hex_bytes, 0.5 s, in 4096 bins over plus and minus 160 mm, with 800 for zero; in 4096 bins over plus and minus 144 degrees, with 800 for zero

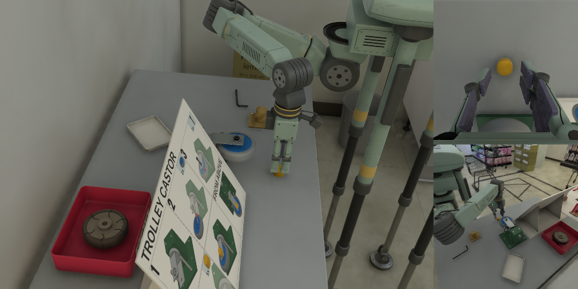R 186 782 909, 0 100 0, -11 0 -99, 48. Base. Camera 1653, 2 63 78, 100 -3 0

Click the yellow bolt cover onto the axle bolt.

8157F695280080080099D800800800
